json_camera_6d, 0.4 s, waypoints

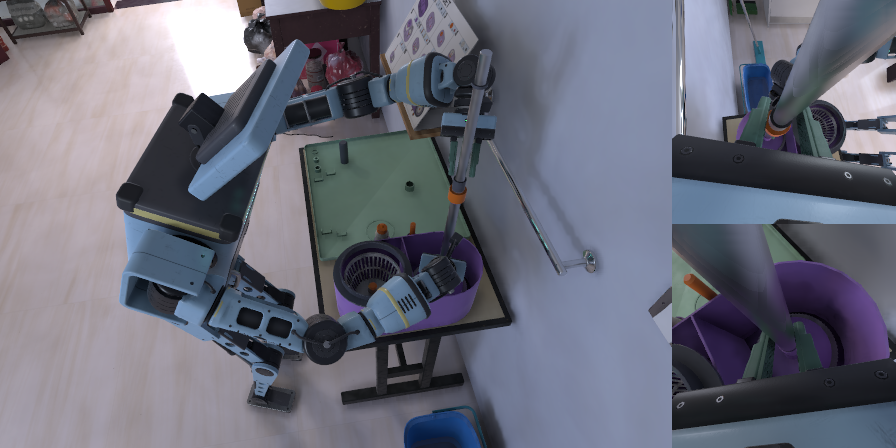R 297 99 1250, 25 -10 96, 95 19 -23, 24. L 278 -117 997, -10 99 11, -98 -12 18, 33. Base. Camera 1959, -7 -63 -77
{"right": {"position": [0.297, 0.099, 1.250], "rotation": [0.156, -0.977, -0.143, 0.954, 0.186, -0.234], "gripper": 0.024}, "left": {"position": [0.278, -0.117, 0.997], "rotation": [-0.187, 0.091, -0.978, -0.977, -0.116, 0.176], "gripper": 0.033}, "base": [0.000, 0.000, 0.000]}

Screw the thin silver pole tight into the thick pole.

{"right": {"position": [0.297, 0.099, 1.251], "rotation": [0.157, -0.978, -0.139, 0.954, 0.186, -0.233], "gripper": 0.001}, "left": {"position": [0.277, -0.120, 0.996], "rotation": [0.125, 0.072, -0.989, -0.967, 0.231, -0.105], "gripper": 0.033}, "base": [0.000, 0.000, 0.000]}
